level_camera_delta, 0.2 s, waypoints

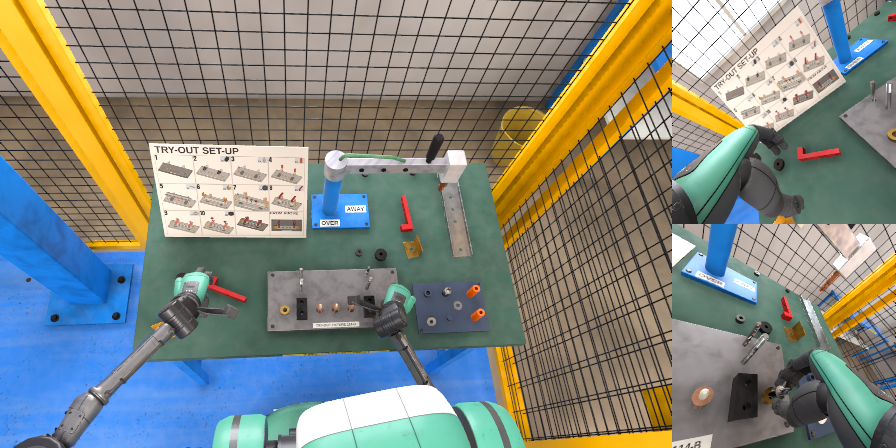R 249 1276 386, 1 100 1, 45 -2 89, 13, tips 15 33 124, 24 62 125, 6 60 125, -10 43 56, -22 42 51. L -230 1165 360, 1 100 1, 5 1 -100, 68, tips 15 -6 124, 24 -88 125, 6 -89 125, -10 -40 66, -22 -39 60. Base. Camera 1336, 7 89 44, 100 -8 0

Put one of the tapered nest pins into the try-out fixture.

R499502500500500500487t502507498i499494498m500498499r500499500l500500500 L500500500500500500501t500500500i500500500m500500500r500500500l500500500 B500500500
